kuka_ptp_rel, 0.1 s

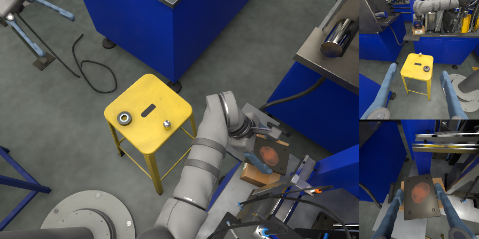R joints 59 13 -54 46 39 -105 -56, 750 -342 834, 30 -62 -72, -90 -44 0, 89. L joints 28 66 -27 92 -82 80 -105, 535 330 966, 26 -80 -55, -96 -18 -20, 124. Camera 434 -286 1541, 27 27 -92, 71 -71 0

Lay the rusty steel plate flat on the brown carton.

R: PTP_REL {A1 -0.28, A2 0.18, A3 0.05, A4 0.45, A5 0.01, A6 -0.19, A7 0.19}
R: GRIP(79.3)
